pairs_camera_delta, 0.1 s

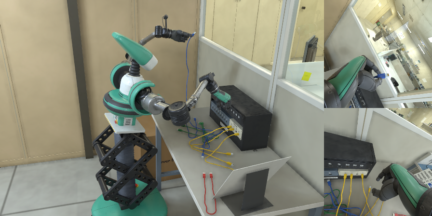R 360 3 1773, 5 81 58, 96 12 -26, 14, tips 15 26 124, 15 67 125, 7 44 74, -10 40 66, -21 39 59. L 195 -484 2020, 92 24 -32, -36 15 -92, 1, tips 13 -36 123, 16 -58 125, 7 -45 63, -10 -42 56, -22 -42 51. Base. Camera 1776, 0 -91 -41

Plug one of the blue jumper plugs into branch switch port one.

R: grip=+1 thumb thumb_x=+0 thumb_y=+0 thumb_z=+1 index index_x=+0 index_y=+0 index_z=+0 middle middle_x=+0 middle_y=+0 middle_z=-1 ring ring_x=+0 ring_y=+0 ring_z=+0 little little_x=+0 little_y=+0 little_z=-1 | L: position x=+0 y=+0 z=+0 rotation rx=+0.2 ry=+0.0 rz=+0.2 grip=-1 thumb thumb_x=+5 thumb_y=-20 thumb_z=-8 index index_x=+4 index_y=+21 index_z=-9 middle middle_x=+0 middle_y=+0 middle_z=+0 ring ring_x=+0 ring_y=+0 ring_z=+0 little little_x=+1 little_y=+1 little_z=+0
